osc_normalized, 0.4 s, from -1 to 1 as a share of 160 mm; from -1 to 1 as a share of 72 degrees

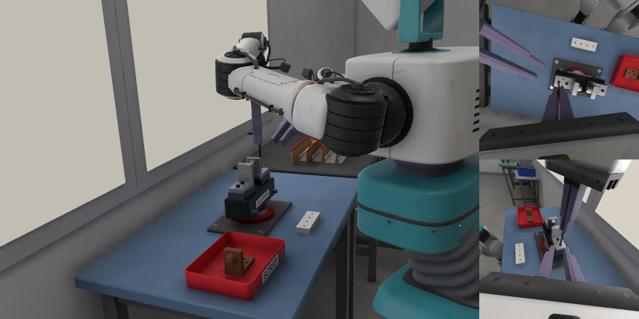R 531 -99 1050, 0 82 -58, 100 -1 0, 24. L 542 -20 1066, -1 0 -100, -71 71 1, 4. Base. Camera -344 812 1355, 73 -63 -27, -66 -75 -6

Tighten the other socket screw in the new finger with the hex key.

[0.000, 0.000, 0.000, 0.000, 0.000, 0.000, 0.63, -0.024, -0.009, 0.002, 0.003, 0.000, 0.706, 0.99, 0.000, 0.000, 0.000]
